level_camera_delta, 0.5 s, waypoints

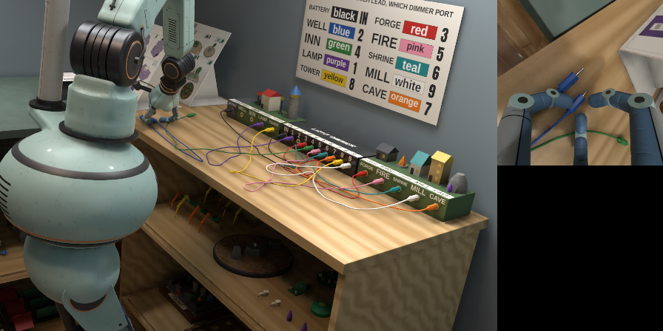R -241 530 1785, -30 82 49, 52 -29 81, 25, tips 0 -19 132, 19 11 132, -18 12 133. Base. Camera 539, 4 34 94, 99 -11 0

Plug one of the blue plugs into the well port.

R500504496500500500502t500497502i500500500m498498500 B500500500
